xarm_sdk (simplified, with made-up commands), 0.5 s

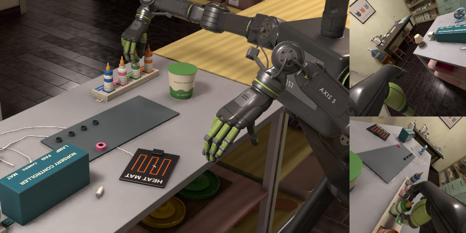R 301 -726 964, 1 0 -100, 85 52 1, 38, tips 15 20 125, 24 74 125, 6 73 125, -10 40 66, -22 39 60. L 483 267 1185, 0 0 -100, -100 0 0, 96, tips 15 12 123, 21 -106 124, 4 -106 125, -13 -107 122, -28 -104 102. Base. Camera 1068 1164 1840, -39 -78 -48, -90 43 4
right.set_servo_cartesian([301.2, -725.9, 963.8, 179.5, 0.3, 121.6])
right.set_gripper_position(341)
right.move_thumb(14.8, 20.2, 124.8)
right.move_index(24.0, 74.0, 125.2)
right.move_middle(6.2, 73.5, 125.3)
right.move_ring(-10.1, 40.0, 65.9)
right.move_little(-21.7, 38.9, 59.6)
left.set_servo_cartesian([482.7, 267.2, 1185.4, 179.8, 0.0, -89.9])
left.set_gripper_position(850)
left.move_thumb(15.1, 12.0, 123.1)
left.move_index(21.1, -105.6, 124.2)
left.move_middle(4.0, -106.2, 125.3)
left.move_ring(-12.5, -106.9, 121.5)
left.move_little(-28.1, -104.4, 102.2)
base.move(0.0, 0.0, 0.0)

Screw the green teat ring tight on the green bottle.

right.set_servo_cartesian([304.6, -724.1, 965.0, 179.5, 0.3, 121.6])
right.set_gripper_position(241)
right.move_thumb(14.8, 26.2, 124.8)
right.move_index(24.0, 69.0, 125.2)
right.move_middle(6.2, 68.5, 125.3)
right.move_ring(-10.2, 40.0, 65.7)
right.move_little(-21.4, 38.9, 59.7)
left.set_servo_cartesian([482.6, 267.2, 1185.5, 179.9, -0.1, -90.0])
base.move(0.1, 0.0, 0.0)
